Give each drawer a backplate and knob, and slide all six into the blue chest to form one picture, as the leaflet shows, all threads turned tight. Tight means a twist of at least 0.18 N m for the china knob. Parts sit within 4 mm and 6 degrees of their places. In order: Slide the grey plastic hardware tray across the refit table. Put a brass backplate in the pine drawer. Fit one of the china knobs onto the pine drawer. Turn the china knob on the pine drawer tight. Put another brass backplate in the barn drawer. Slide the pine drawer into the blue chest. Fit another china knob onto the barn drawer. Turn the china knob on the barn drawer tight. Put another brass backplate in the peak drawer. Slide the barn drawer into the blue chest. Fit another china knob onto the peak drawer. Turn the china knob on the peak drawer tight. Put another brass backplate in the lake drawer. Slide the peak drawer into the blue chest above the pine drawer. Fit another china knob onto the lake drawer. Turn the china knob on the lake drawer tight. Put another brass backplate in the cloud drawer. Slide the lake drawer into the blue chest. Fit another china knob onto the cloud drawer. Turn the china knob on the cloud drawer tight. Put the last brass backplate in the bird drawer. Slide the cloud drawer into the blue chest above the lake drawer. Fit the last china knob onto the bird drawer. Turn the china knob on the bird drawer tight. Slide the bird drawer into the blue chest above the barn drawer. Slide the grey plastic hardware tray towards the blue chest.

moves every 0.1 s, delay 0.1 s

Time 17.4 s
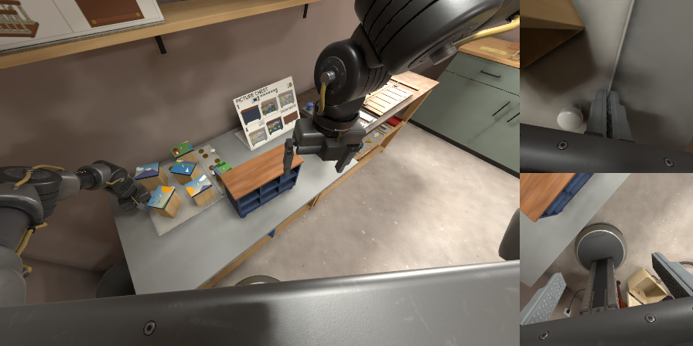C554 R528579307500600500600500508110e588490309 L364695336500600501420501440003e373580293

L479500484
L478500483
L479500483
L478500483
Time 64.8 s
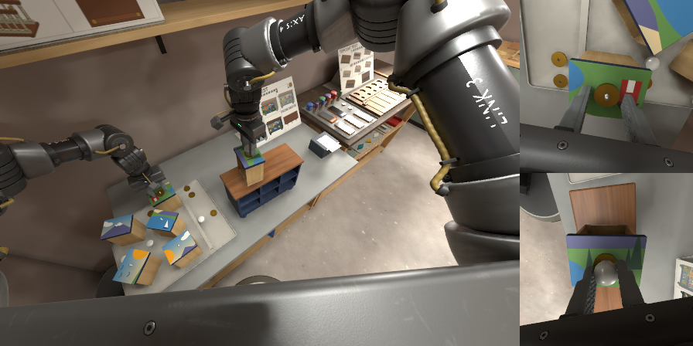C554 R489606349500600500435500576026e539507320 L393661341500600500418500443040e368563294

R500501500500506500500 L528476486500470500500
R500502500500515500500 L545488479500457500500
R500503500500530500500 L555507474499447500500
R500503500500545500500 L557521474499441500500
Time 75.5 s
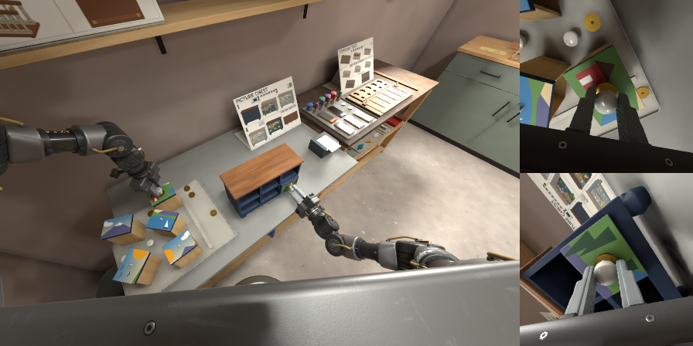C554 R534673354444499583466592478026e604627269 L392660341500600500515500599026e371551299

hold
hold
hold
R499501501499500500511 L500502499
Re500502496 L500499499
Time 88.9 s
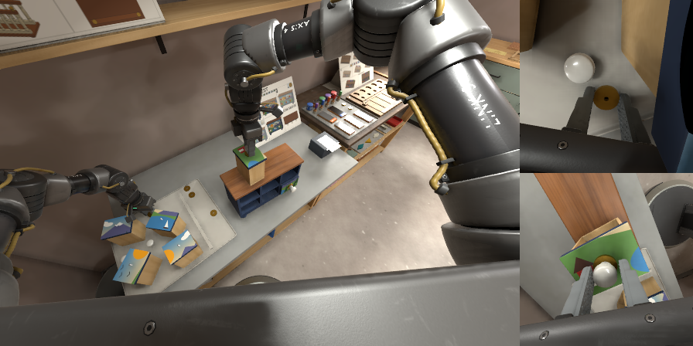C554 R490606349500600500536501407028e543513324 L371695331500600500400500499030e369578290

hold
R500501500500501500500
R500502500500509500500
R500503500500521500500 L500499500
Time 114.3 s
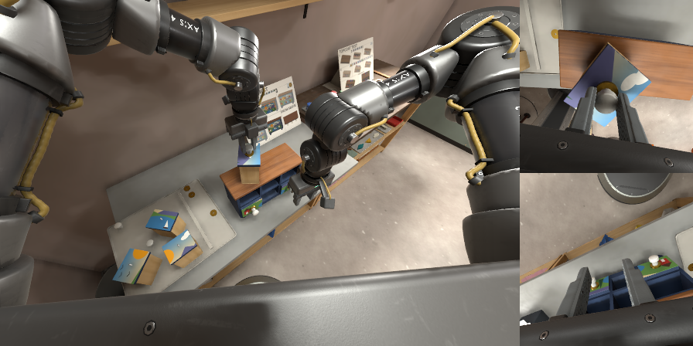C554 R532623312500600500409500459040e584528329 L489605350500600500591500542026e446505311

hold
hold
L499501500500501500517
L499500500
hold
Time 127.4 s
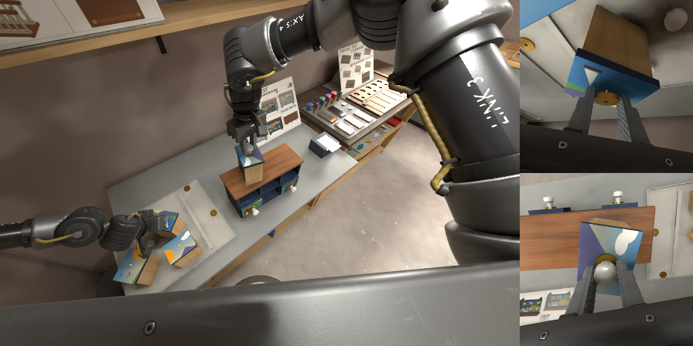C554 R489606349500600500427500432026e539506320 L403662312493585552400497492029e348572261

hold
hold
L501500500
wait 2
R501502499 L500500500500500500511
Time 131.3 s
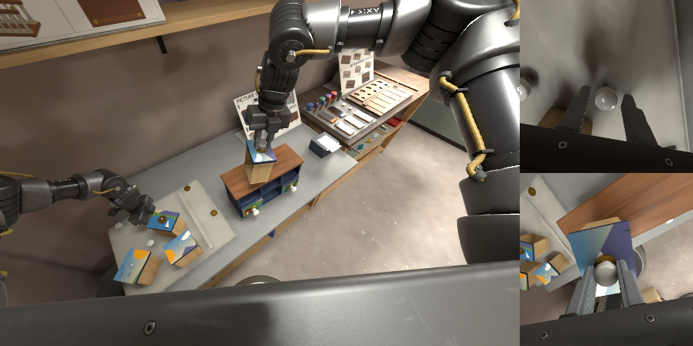C554 R503597343481598495594520529026e574518328 L380691322500600500490500600040e364575285

R552520476493509525500
R546523477495512525500
R539526480496515525500
R535527482497517525500
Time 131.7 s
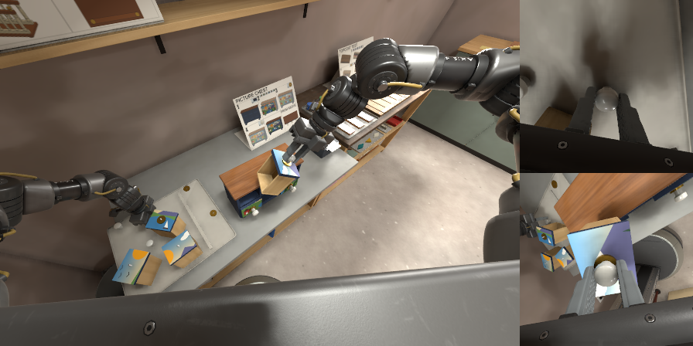C554 R523604334449586492584552517026e615536316 L380692322500600500489500599027e363576284

R531527484499519524500 L500501500
R528527487500520522500 L500499500
R525527488502521521500 L500493500
R523527490503521520500 L499485500500497500500
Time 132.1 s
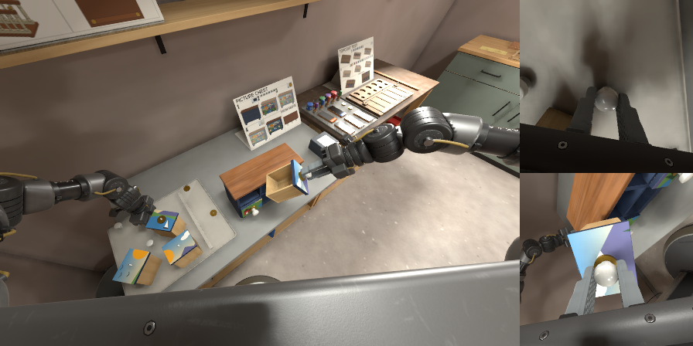C554 R535614328424564506564576497026e640555292 L380692322500600500489500599026e363576284

R521527490505522518500 L500476500500481500500
R520528492506522517500 L500470499499463500500
R519530492507523516500e505524475 L500469497500448500500
R519532493508523516500 L501471493500441500500
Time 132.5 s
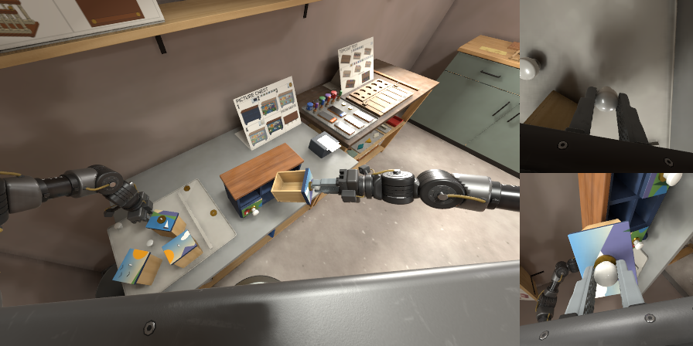C554 R544625325416543533540590486026e650565272 L380683322500600500466500594026e360571282

R518533494509522515500 L501474491500438500500
R517536494510522514500 L501476490499438500500e490492488
R515540495511522512500 L502479490499438500500e492493490
R512544498511521511500 L503480491500437500500e492494489
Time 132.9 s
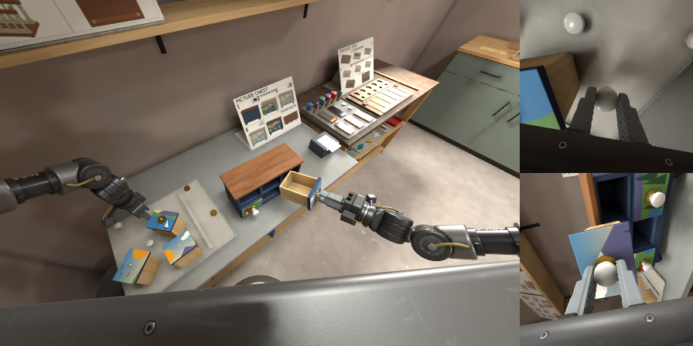C554 R552637323424521561517598488026e648579267 L380673319500600500409500541026e355568276

R503540506511518510500 L503480491500437500500e492496488
R494533514510514508500 L503481491500437500500e494496491
R488520518507509505500 L503482491500438500500
R487508518504505503500 L505482492500438500500
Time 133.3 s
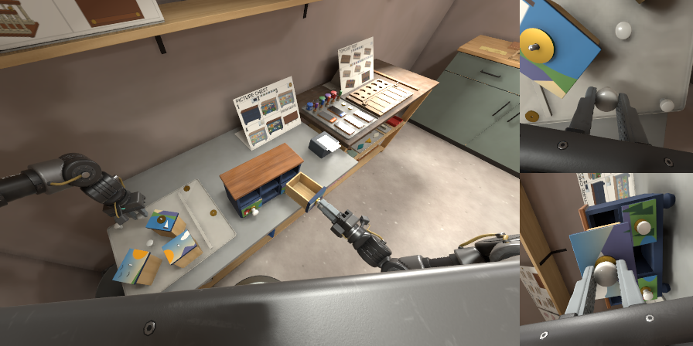C554 R555652324440502580503600500026e634603265 L381665316500600500409500458026e351566272

R490501512 L506482492500437500500
L508482492500437499500
R499499500500500501500 L509482492500438499500e498491499
R499499499 L511482493500438500500e499487503
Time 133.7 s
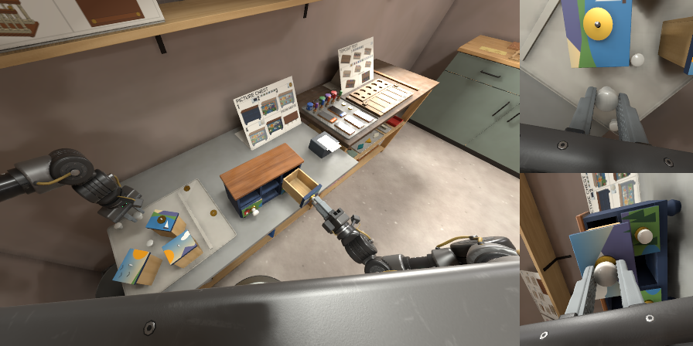C554 R552655329444498583501600503026e629609266 L384658312500600500470500405026e350565268

L513483494499437500500e502484509
L516486496499437499500e503483511
L518488498500437499500e504488511
L521490499500437500500e507487516
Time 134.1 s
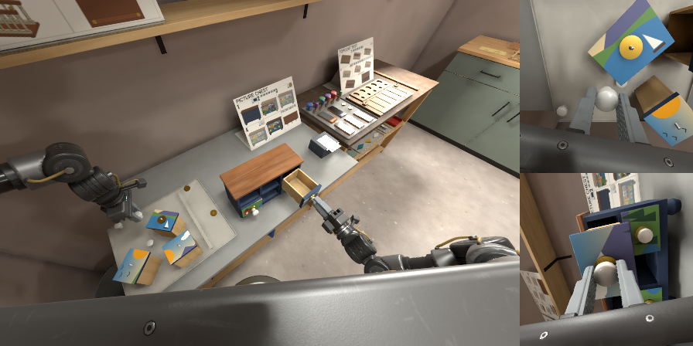C554 R551655329444498583500600502026e629609266 L388651310500600500551500414026e350559271

L524495500500437500500e510493519
L526500503500438500500e513501521
L525509504500442500500e514510520
L521515505500448499500e514513517
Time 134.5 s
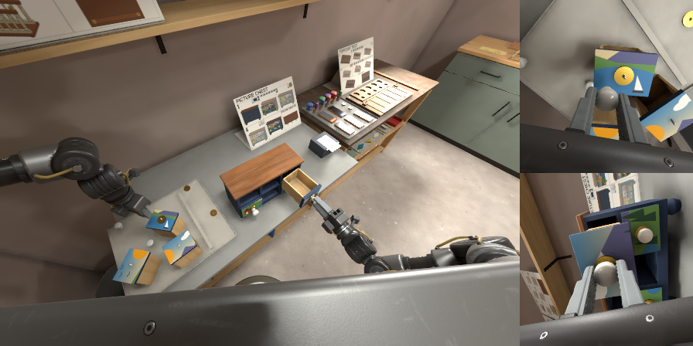C554 R551655329444498583500600502026e629609266 L397649311500600500598501481026e353557277

L513518503500463499500
L506516501500478499500
L501510500500491500500
L500503500
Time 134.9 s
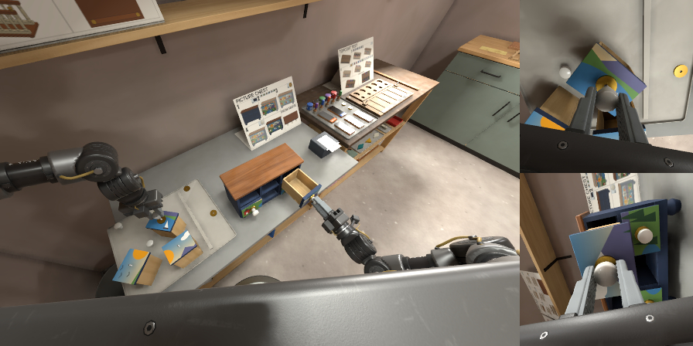C554 R551655329444498583500600502026e629609266 L403655312500600500594500534026e357562282

hold
hold
R500499501501503500500 L501501499
R499498501500506500500 L501502498
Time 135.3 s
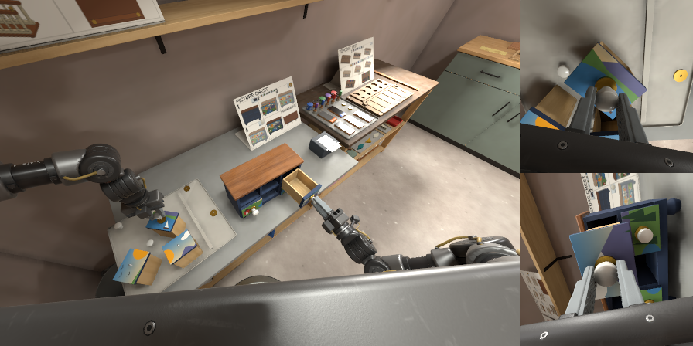C554 R551655329444498583500600502026e629609266 L403656312500600500593500536026e357562282

R498497501500508501500 L500504498
R499497501500507501500 L500504499500499500500
R499499501e497507492 L500505500
R498499502500502500500e499504492 L500505500
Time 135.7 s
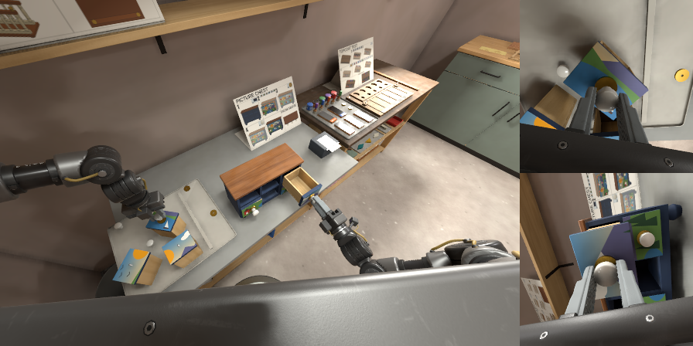C554 R551654330451498587500600502026e627612264 L404658311500600500593500536026e358563282

R498499503 L500506500
R498499503 L500506500
R498499504
R497499504
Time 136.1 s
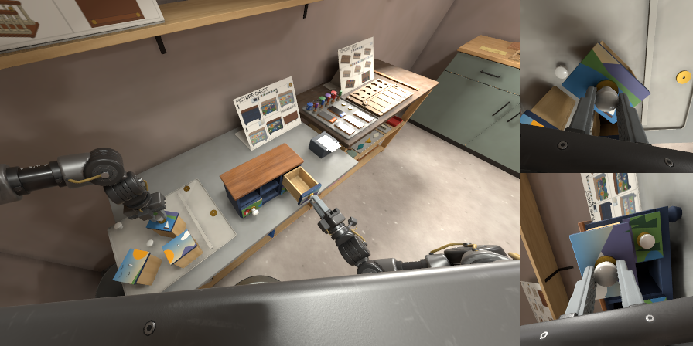C554 R550654331453499588500600502026e626613263 L404660312500600500593500537026e358564282

R496499505
R496499504
R498499503
hold
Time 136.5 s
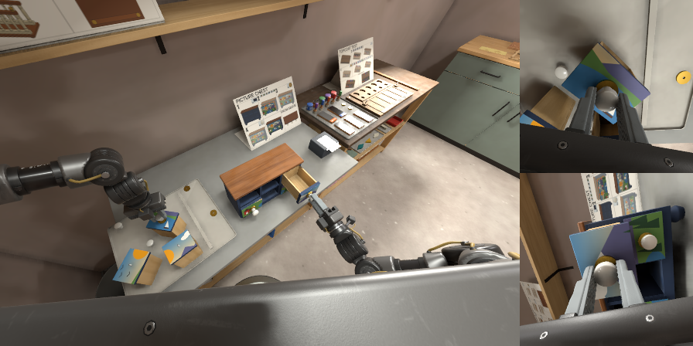C554 R549654332453499588500600502026e626614264 L404660312500600500593500537026e358564282

hold
hold
R496500504 L500503500500511500500
R493500510501499500500 L500503499500523500500
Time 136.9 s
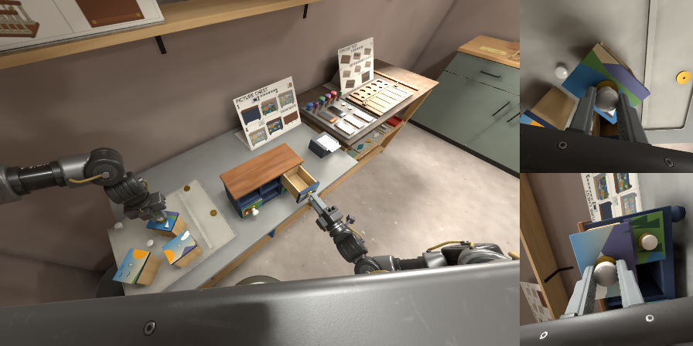C554 R549654333453499588500600502026e626614264 L404660312500600500593500536026e358564283

R487499519500497500500 L500503499500540500500
R483499525500496500500 L499503500500551500500e500498501
R480500528500496500500 L499503500500560500500
R480500528500496500500 L499503500500562500500e501494503
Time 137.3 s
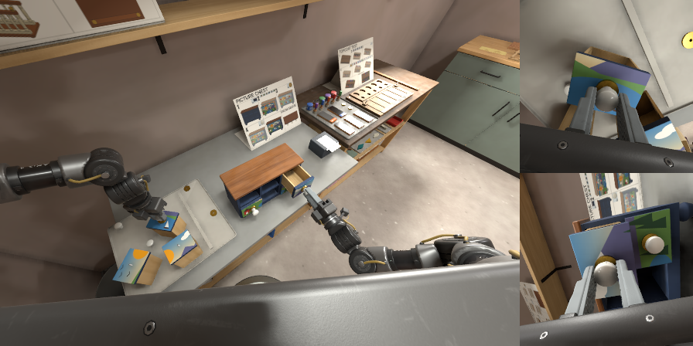C554 R544654340450499586500600502026e623614268 L403660312500600500598500482026e358564283

R480500527500496500500 L499503500500562500500
R482500526500496500500 L499503500500562500500
R485500521500497500500 L499503500500563500500
R489500515e493498514 L499503500500563500500e502496503
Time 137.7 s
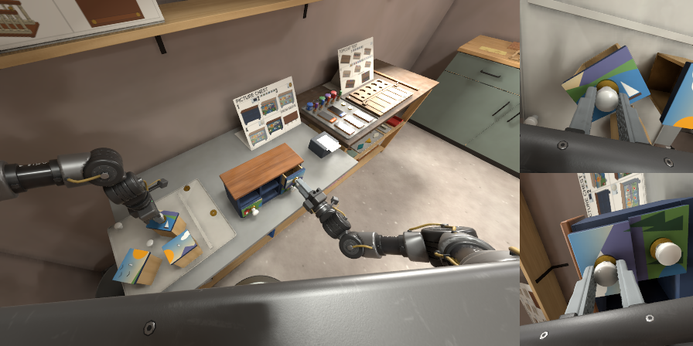C554 R536654351445499584500600502026e618615275 L403660312500600500553500415026e358562284

R493500510500499499500e496497510 L499503500500563500500
R495500506499499500500 L500503500499562500500
R497500504496499505500 L500503500499563500500
R499500502491499512500 L500503500500563500500
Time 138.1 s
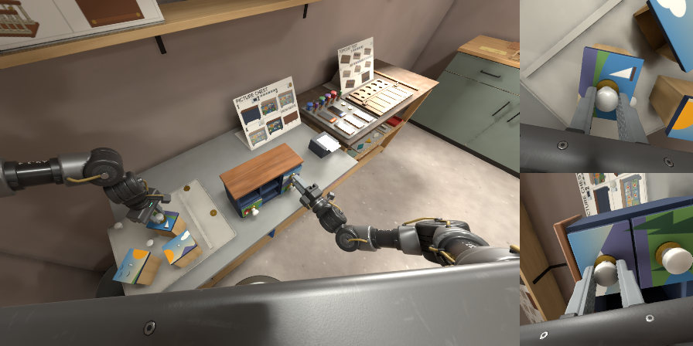C554 R534654354444499583500600501026e616615279 L403660312500600500473500404026e358560285

R499500502484499523500 L500503500500562500500e502494504
R499500502478500531500 L500503500500563500500
R499501502480500529500 L500503500499562500500
R499501501485500522500 L500503500500563500500
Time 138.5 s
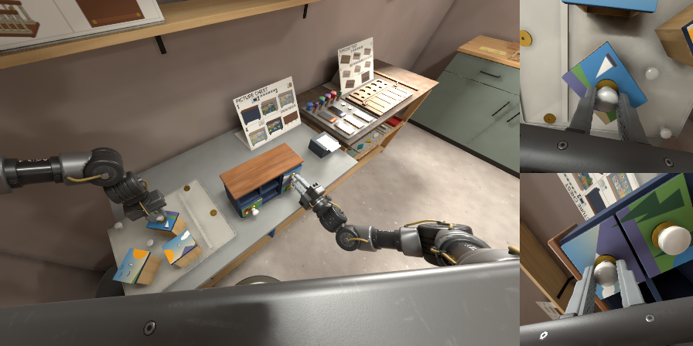C554 R534654354444499583470593480027e616615277 L403660312500600500410500455026e359557286

R499501501491500512500 L500503500500562500500
L500503500500563501500e505496506
L500503500500563501500
L500503500500563501500
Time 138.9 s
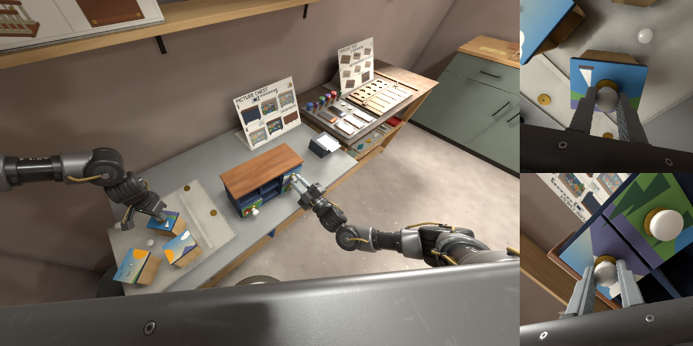C554 R534654354444499583457586472026e617616276 L404660312500600500407500536026e360556287

L500503500500562500500e504494505
L500503500500563500500
L500503499500563501500e502501502
L500503499500562501500
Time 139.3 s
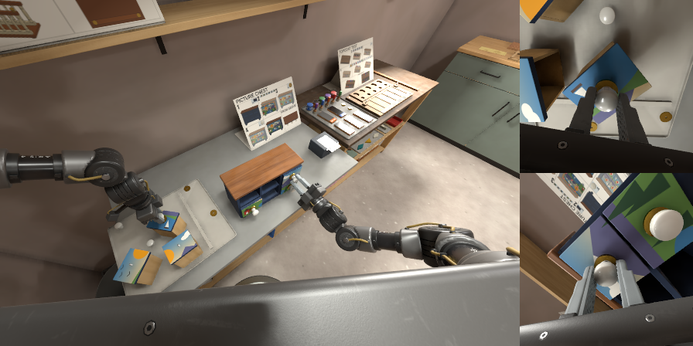C554 R534654354444499583457586472026e616616276 L404660312500600500464500593026e361554289

L499503499500562500500
L499503499499560500500
L499503499500549500500
L499503499500535500500
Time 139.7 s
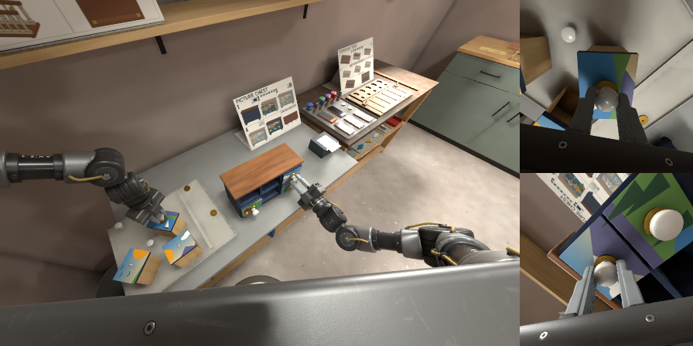C554 R534654354444499583457586472026e617616276 L404660312500600500543500590026e361553289

R499501501499500501500 L499503499500520500500
hold
hold
hold
